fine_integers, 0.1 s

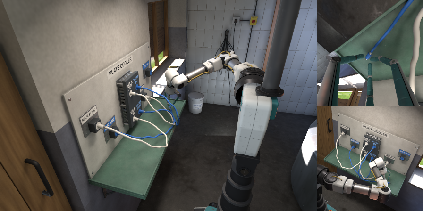R 528 -479 57, 19 -34 -92, 85 52 -2, 21, tips 0 -28 200, 6 3 200, -14 7 200. Base. Camera 99 709 782, 35 -79 -50, -92 -38 -4
52803,-47882,5733,13535,24336,-3012,2108,0,-2845,19977,599,340,19970,-1357,745,19982,0,0,0

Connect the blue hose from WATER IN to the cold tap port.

53474,-48062,3375,13978,24133,-3095,2094,0,-2851,19973,574,338,19966,-1352,729,19987,-6,-13,0
